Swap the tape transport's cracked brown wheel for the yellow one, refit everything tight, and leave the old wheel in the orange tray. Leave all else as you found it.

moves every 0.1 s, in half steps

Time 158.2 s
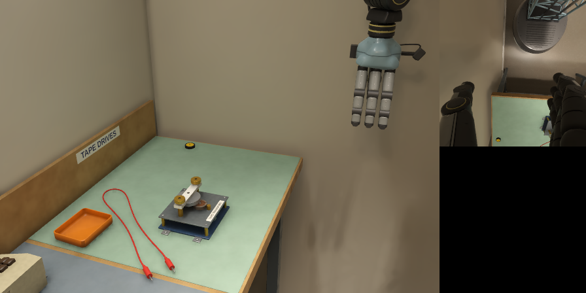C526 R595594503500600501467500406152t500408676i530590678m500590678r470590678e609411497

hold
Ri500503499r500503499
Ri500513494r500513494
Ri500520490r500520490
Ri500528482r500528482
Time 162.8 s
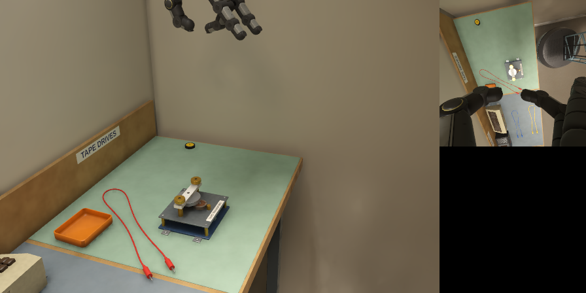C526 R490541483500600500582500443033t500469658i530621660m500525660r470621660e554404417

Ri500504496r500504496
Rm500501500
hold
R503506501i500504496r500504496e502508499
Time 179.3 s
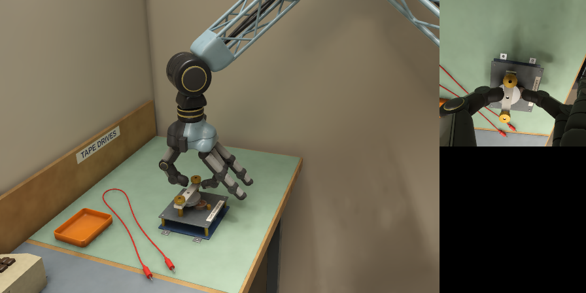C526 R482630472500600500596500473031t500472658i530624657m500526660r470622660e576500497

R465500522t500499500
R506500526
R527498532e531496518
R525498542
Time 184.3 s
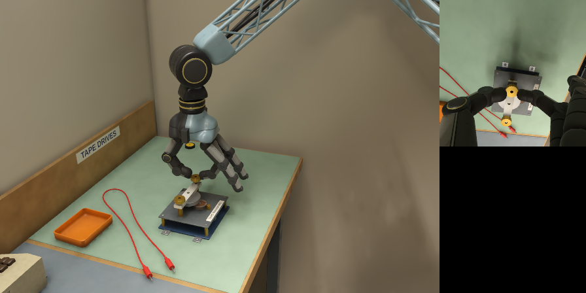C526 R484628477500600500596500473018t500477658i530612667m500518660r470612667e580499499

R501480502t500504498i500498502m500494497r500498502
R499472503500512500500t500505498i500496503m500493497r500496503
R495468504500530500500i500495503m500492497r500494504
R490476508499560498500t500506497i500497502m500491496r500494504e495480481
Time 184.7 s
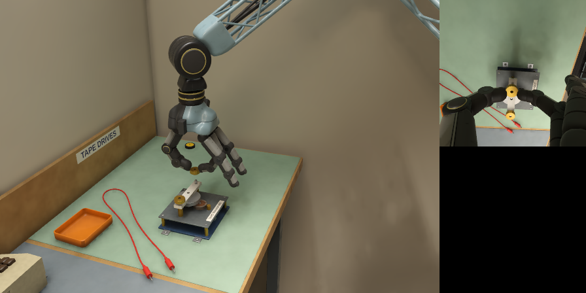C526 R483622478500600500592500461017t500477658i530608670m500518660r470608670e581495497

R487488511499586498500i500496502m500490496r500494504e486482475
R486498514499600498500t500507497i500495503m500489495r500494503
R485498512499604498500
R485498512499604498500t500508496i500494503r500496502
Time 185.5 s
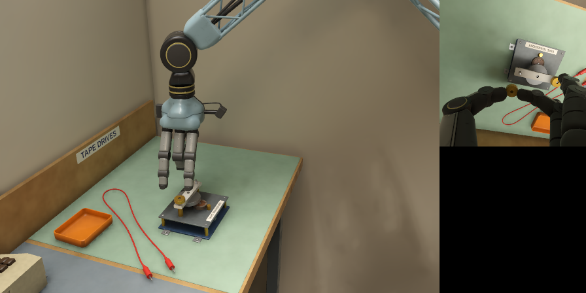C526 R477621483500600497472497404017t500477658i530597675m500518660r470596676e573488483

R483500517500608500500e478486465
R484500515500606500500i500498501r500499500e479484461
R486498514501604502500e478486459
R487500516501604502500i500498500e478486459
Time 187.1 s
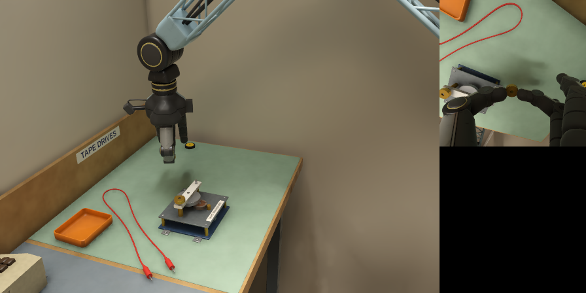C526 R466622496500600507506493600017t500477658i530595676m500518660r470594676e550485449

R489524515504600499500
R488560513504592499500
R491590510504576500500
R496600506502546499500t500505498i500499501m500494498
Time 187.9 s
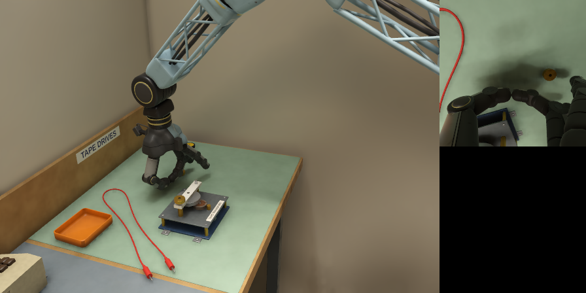C526 R464644499505600506563492577000t500485657i530619661m500508659r470619661e535503445

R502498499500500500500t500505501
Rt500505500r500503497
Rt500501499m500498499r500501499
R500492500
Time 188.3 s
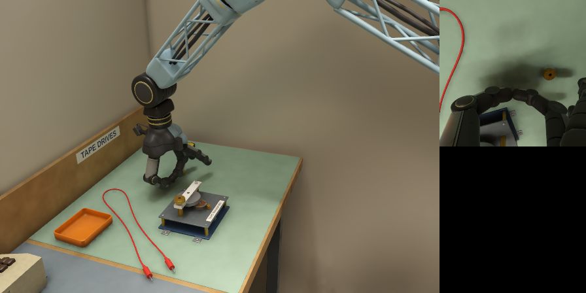C526 R464644498505600506563492577000t500488658i530624657m500508661r470624657e535503445

R500472500t500494500m500505499
R501446497500504500500t500487500m500514500
R505416490500512500500t500484501m500518500
R513404472499528503500
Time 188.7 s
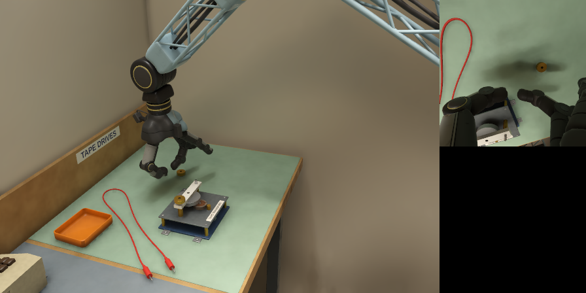C526 R465632497505600506568492573022t500476658i530624657m500521660r470624657e538497443

R528412440499560503500t500493500
R542438413497586503500
R545468399497598503500
R547490399498602505500
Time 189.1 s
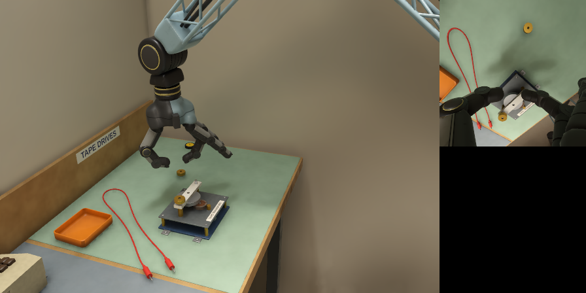C526 R473621480503600501597497524032t500471658i530624657m500526660r470624657e545484429

R547500399500602504500
R546504401501598504500
R538522419501578502500
R525542443501556502500e491510437
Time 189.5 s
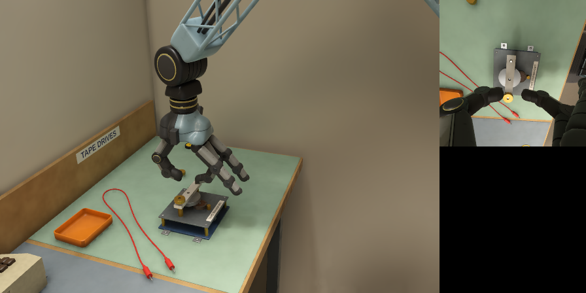C526 R481624462500600500593500463032t500471658i530624657m500526660r470624657e549478412

R515550473500530500500e474528450
R504542488500512500500e471532462
R501524491e481520477
R498510488500494500500e493508488
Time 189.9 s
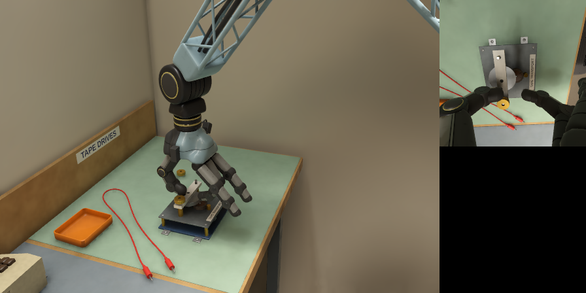C526 R482631459500600500589500455032t500471658i530624657m500526660r470624657e545483404

R493500494500462500500
R486500508500424500500
R482500515497398499500
R478500510497390499500
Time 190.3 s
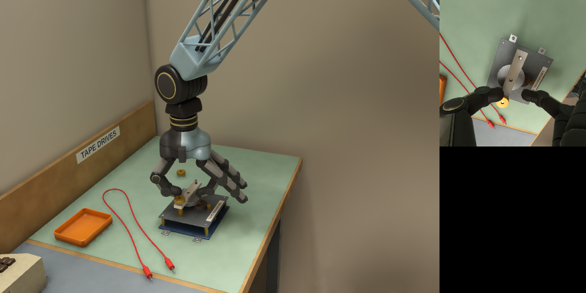C526 R480631461500600500600500505031t500472658i530624657m500526660r470624657e545482409

R478500504498388501500
R478500500500388500500
R482500492500388500500
R484502487500386500500
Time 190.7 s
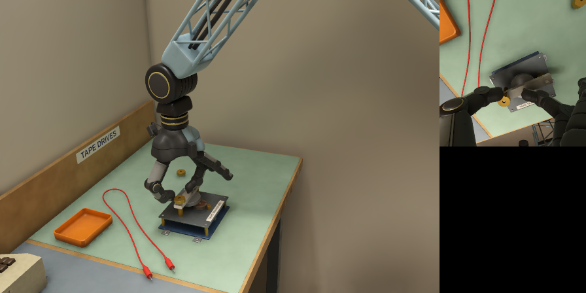C526 R474631462500600500569500572033t500470658i530624657m500526660r470624657e546481420

R490502485497384499500
R497502486497382499500
R500502489498384501500
R501502491498384501500t500503499
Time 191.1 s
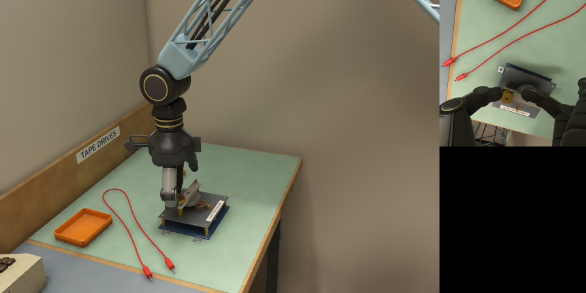C526 R472631458500600500496500600034t500469659i530624657m500526660r470624657e548481429

R502502493498384501500
R502502495498384501500t500504499
R504500499498386501500t500504499
R504500500498388501500e520500559
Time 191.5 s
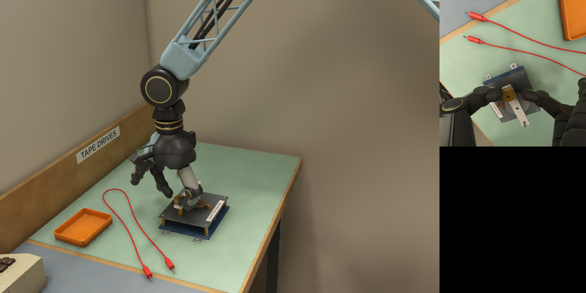C526 R473631456500600500426500567033t500470658i530624657m500526660r470624657e551480438

R501500504498388501500t500505499
R500500504498388501500
R497500503498388501500
R494500500498390501500t500505499
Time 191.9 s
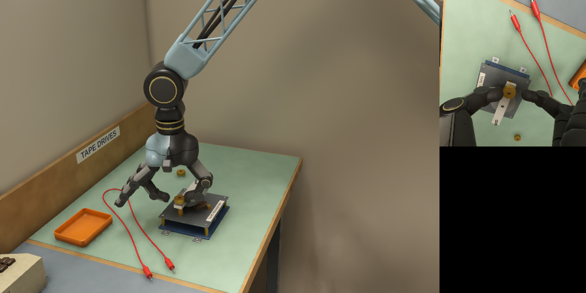C526 R473631456500600500400500497033t500470658i530624657m500526660r470624657e554481449

R493500498498390501500
R492500497498390501500
R491500493498388501500t500505499
R490500491498388501500e512522555
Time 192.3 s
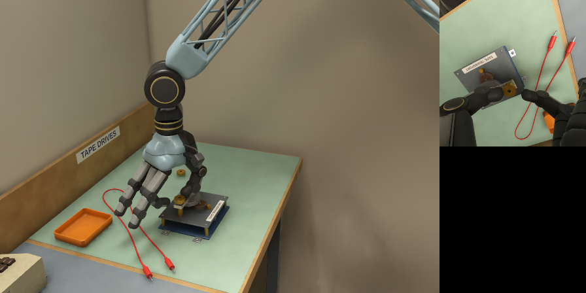C526 R472631456500600500430500429032t500471658i530624657m500526660r470624657e557484459

R493500488498390501500e512524553
R496500484498390501500e510522550
R501500480498390501500t500504498e511520545
R505500479500390500500e513520544
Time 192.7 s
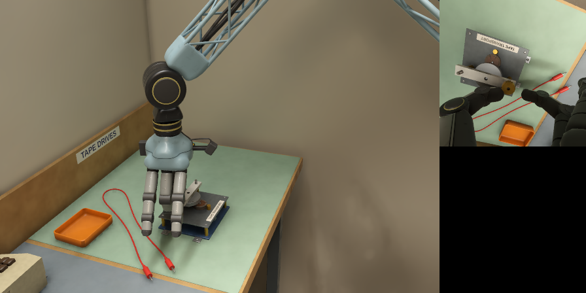C526 R472631454500600500498500400032t500471658i530624657m500526660r470624657e559488469

R509500479498392501500
R514500480498392501500
R520502484498394501500
R525502486500394500500
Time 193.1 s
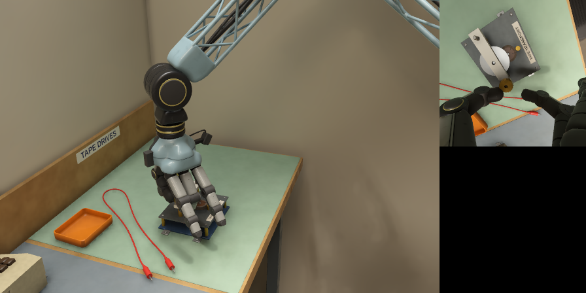C526 R474631451500600500567500425032t500471658i530624657m500526660r470624657e562492477

R528502494500398500500t500505498
R528500500500402500500
R527500505498412501500e528530558
R519500506498444501500e523528549
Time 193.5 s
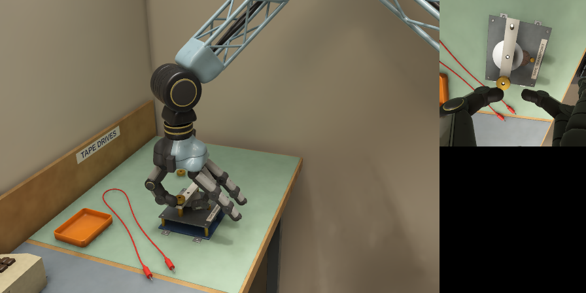C526 R479631450500600500598500481031t500472657i530624657m500526660r470624657e566496486

R511502507500478500500e513516527
Rt500504499e504504505
R504500505500502500500
R504500505
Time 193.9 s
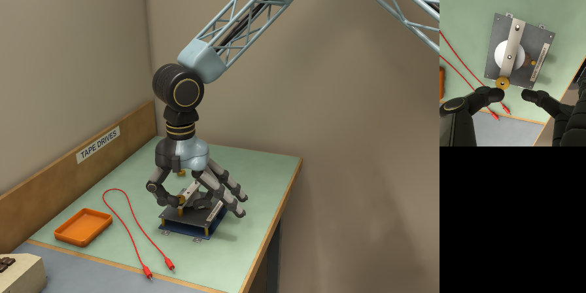C526 R479631450500600500599500486030t500473657i530624657m500526660r470624657e568499489

hold
hold
R500500500t500502500
R493500494
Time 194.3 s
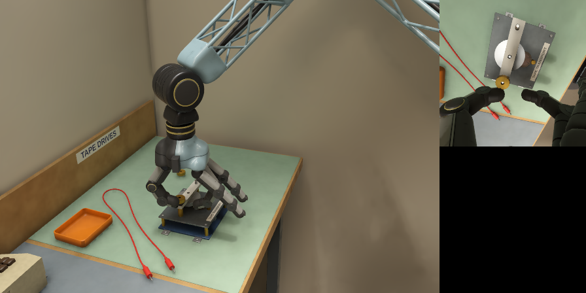C526 R479631450500600500599500485030t500473657i530624657m500526660r470624657e568499489

R480498497
R465496503t500500501
R450498508t500498500
R445500512t500497500
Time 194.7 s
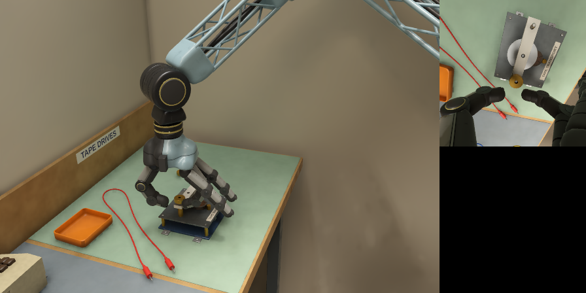C526 R471631451500600500599500485030t500473658i530624657m500526660r470624657e564501488

R474500523
R511498530t500498500
R525498538
R515500550
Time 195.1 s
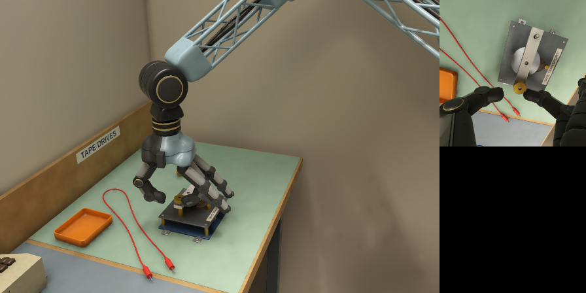C526 R472630455500600500599500484037t500471657i530624657m500531661r470624657e564502489

R495502553
R485500546m500493498
R507500525m500492497
R543500505m500493498e528484513
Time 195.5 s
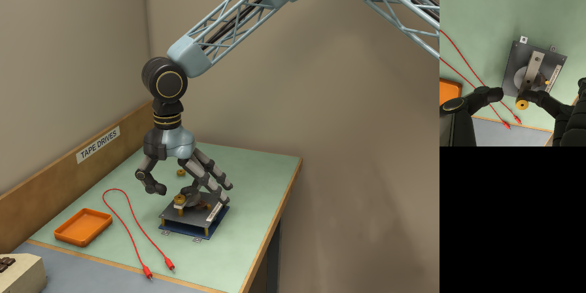C526 R472631463500600500599500485032t500471657i530624657m500526659r470624657e567504492

R565498492m500498500e540470510
R562496489m500501501e536470505
R524498480
R487500471
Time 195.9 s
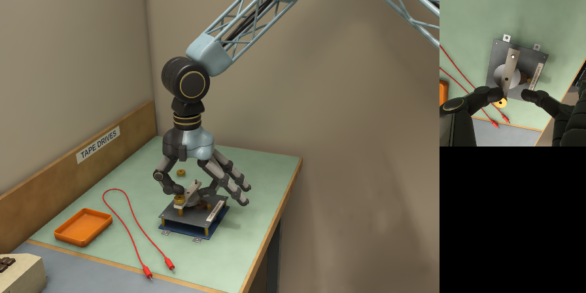C526 R481630461499600500599501484032t500471658i530624657m500526660r470624657e573498493

R472502461
R484502448
R507502440
R519502450t500504500
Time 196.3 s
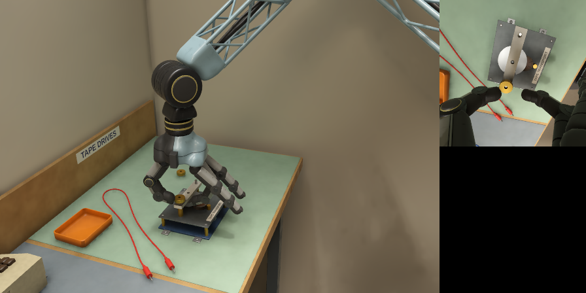C526 R479630451499600500599501484036t500467659i530624657m500526660r470624657e568498490

R498504473t500506499
R463502497t500505499
R434500512t500502500
R437500515t500499500
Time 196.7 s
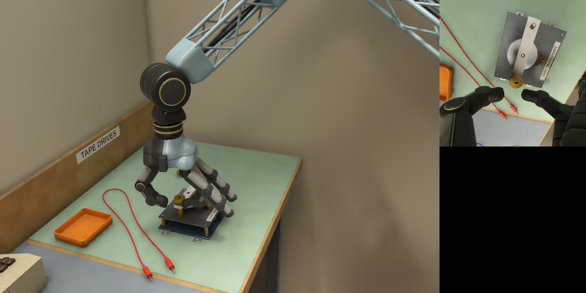C526 R471631451500600500599500485031t500472658i530624657m500526660r470624657e564501488

R474500521t500499500e491522510
R511500528
R525500538
R515500550
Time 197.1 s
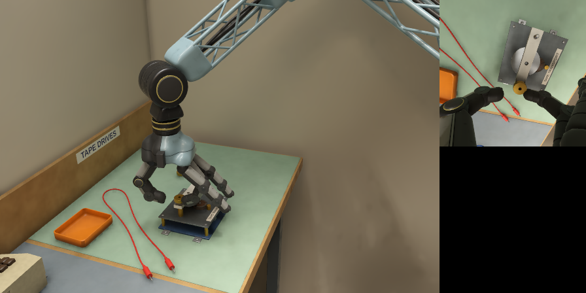C526 R472630455500600500599500484037t500471658i530624657m500531661r470624657e564503490

R495502553
R485502546m500493498
R507500525m500492497
R543498505m500493497
